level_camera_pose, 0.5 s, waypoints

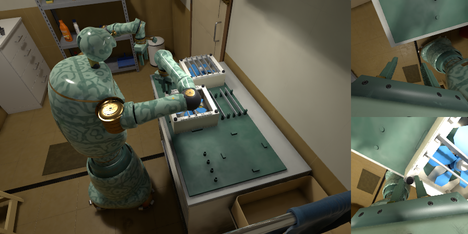R -78 716 874, 1 100 0, 85 -1 -53, 26. L -226 664 1124, 0 100 0, -25 0 -97, 60. Base. Camera 1659, -3 73 68, 100 4 0
R481679468501600500585499447026 L443666531500600500475500403060 B500500500

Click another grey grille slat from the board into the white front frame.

R484672468500600500588500452026
